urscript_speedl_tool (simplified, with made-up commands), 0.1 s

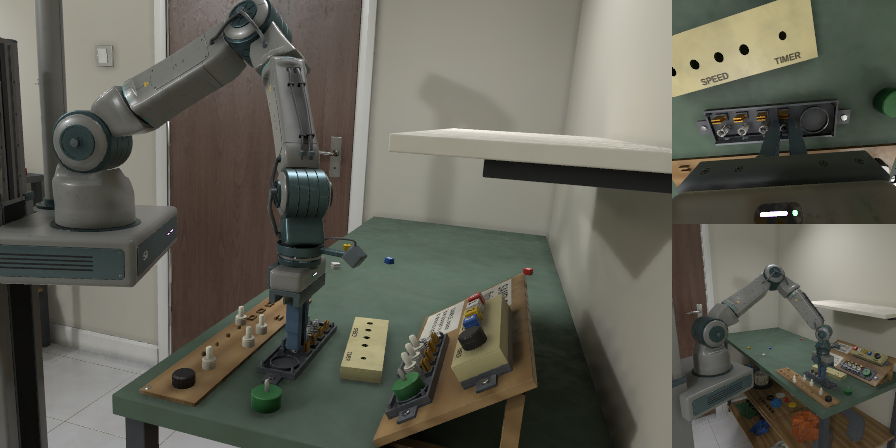R -41 339 753, 0 100 0, -31 0 -95, 11. Base. Camera 1164, 1 20 98, 100 -6 0

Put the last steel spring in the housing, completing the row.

speedl(in_tool([0.000, 0.000, 0.000, 0.00, 0.00, 0.00]), a=5)
rq_move(194)
set_base([0.000, 0.000, 0.00])
